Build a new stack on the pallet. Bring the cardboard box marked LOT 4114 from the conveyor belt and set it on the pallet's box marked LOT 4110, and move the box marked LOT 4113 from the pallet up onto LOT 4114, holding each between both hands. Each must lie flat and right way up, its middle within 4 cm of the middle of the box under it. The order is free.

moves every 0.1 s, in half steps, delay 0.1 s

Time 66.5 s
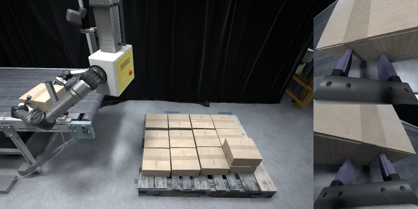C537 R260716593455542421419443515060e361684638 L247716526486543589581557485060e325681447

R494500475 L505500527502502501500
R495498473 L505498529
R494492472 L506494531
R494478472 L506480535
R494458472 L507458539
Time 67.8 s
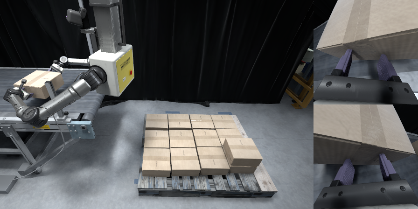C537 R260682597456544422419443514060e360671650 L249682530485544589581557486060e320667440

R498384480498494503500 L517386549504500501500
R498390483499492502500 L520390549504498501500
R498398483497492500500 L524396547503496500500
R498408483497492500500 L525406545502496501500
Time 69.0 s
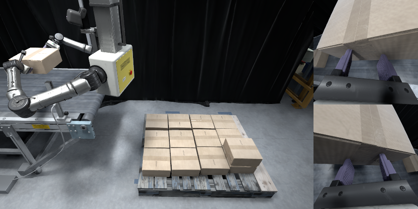C537 R262637607468543416418443502060e353648653 L261637540472544586582557498060e315646436

R499492469 L512494533
L506496528503500500500
L503496528
hold
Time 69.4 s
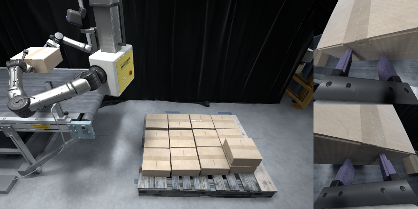C537 R263636608470543415418443500060e352647653 L263636541470543585582557500060e315646436

hold
B499500500
B494498500
B488496500
B480495500
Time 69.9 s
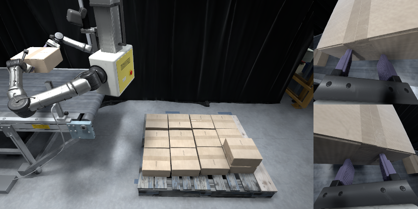C537 R264636608470543415418443500060e353647653 L264636541470543585582557500060e316646436

B473493500
B467491500
R499496466 B461490500
B455488500
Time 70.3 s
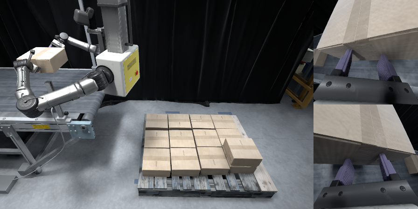C537 R276636608470543415418443500060e363647653 L276636541470543585582557500060e327646436

B450486500
B445485500
B441484500
B437483500
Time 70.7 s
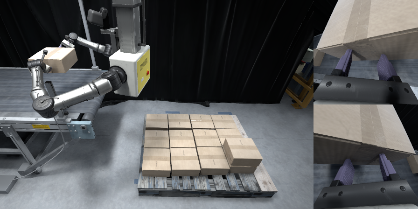C537 R298636608470544415418443500060e384647653 L298636541470543585582557500060e347646436

B433482500
B430481500
B428481500
B427481500
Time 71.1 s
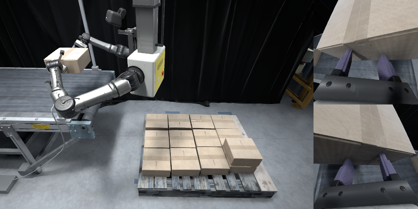C537 R327636608470544415418443500060e412647653 L327636541470543585582557500060e375646436

B426480500
B425479500
B426480500
B427481500
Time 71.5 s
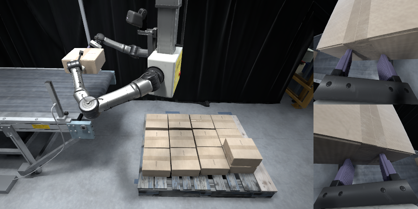C537 R358636608470544415418443500060e444647653 L358636541470543585582557500060e407646436

B429481500
B431481500
B433482500
B437483499
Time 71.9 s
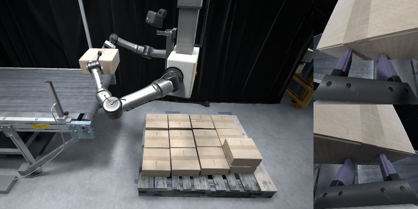C537 R388636608470544415418443500060e474647652 L389636541470543585582557500060e437646436

B441484499
B446486500
B451487500
B457488500
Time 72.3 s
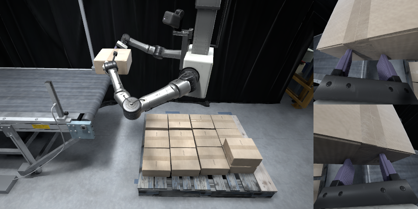C537 R413637608470544415418443500060e500647652 L413636541470543585582557500060e463646436

B462490500
B468491500
B475493500
B482495500
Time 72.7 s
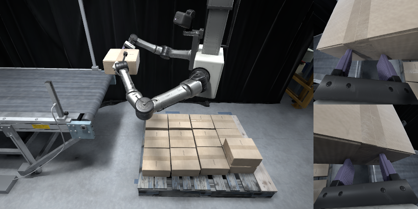C537 R429637608470544415418443500060e517647653 L429637541470543585582557500060e479646436

B488497500
hold
hold
hold
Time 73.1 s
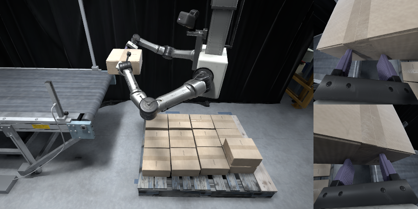C537 R433637608470544415418443500060e522647652 L433637541470543585582557500060e485646436

hold
hold
hold
R497498465 L503498528
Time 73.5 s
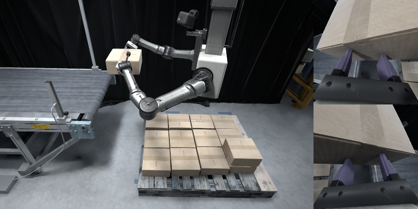C537 R433636608470544415418443500060e522647652 L433636541470543585582557500060e485646436

R496504466e493514489 L500506528e491512518
R496516466e491526488 L500518528e491524518
R497528465e491538488 L503530528e491536518
R497536465e493544489 L505538527e491542518
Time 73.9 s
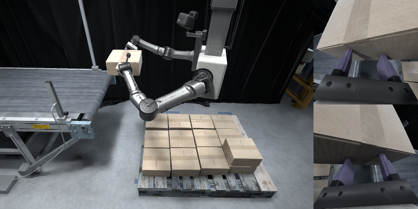C537 R433639608470544415418443500060e522649652 L433639541470543585582557500060e485648436

R497546465e495550491 L503546528e492548517
R496546466e495552491 L502546527e492548517
R496546466e493554489 L502546527e491550518
R497540465e493552489 L502544527e491550518
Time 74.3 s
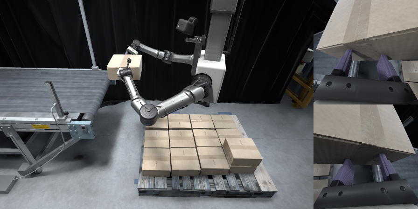C537 R433650608470543415418443500060e522658653 L433649541470543585582557500060e485657436

R497538465e493548489 L502542527e491548518
R496534466e493544489 L500538528e491542518
R496538466e493546489 L500540528e491542518
R496536466e493546489 L500538528e491542518
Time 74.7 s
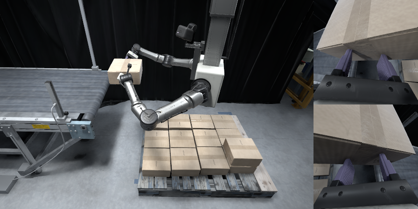C537 R433658608470544415418443500060e522667652 L433657541470543585582557500060e485666435

R497534465e493544489 L503536528e491544518
R497532465e493542489 L503534528e491542518
R496532466e493542489 L502536527e491540518
R496534466e493542489 L500536528e489540517
